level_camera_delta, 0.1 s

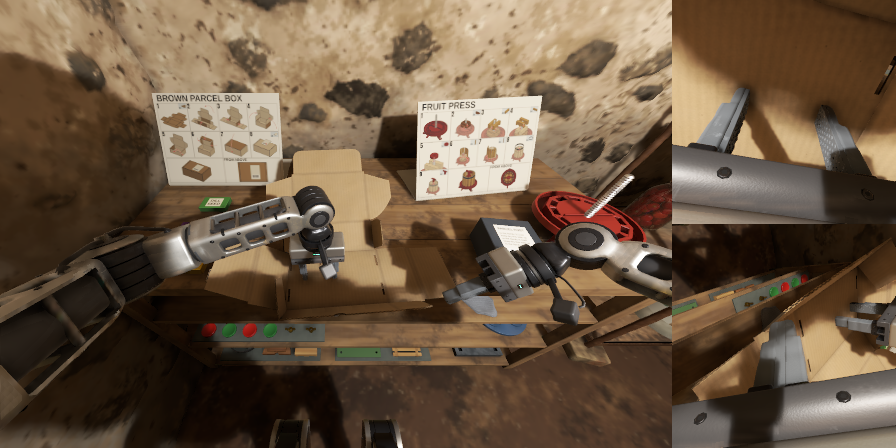R 221 403 207, -75 66 -5, -66 -75 -5, 0. L -39 467 299, 0 100 0, -100 0 -7, 60. Base. Head 0 45. Camera 1281, 0 71 71, 100 0 0

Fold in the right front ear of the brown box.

R487532476500500496500 L500509500499500500501 B500500500
